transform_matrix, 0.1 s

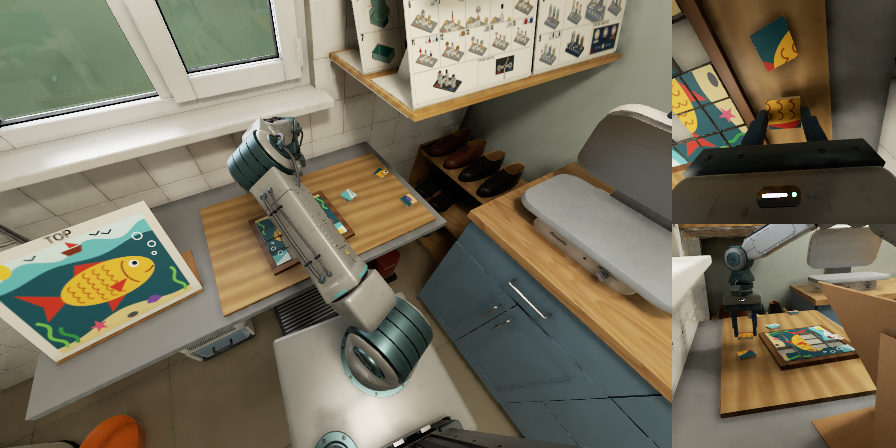R 696 29 898, 0 0 -100, 100 -3 0, 47. Camera -6 124 1536, 57 -21 -79, -35 -94 0
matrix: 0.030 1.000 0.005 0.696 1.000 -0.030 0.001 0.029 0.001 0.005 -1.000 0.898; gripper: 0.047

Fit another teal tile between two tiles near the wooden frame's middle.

matrix: 0.350 0.937 0.004 0.644 0.937 -0.350 0.000 0.037 0.002 0.003 -1.000 0.905; gripper: 0.037
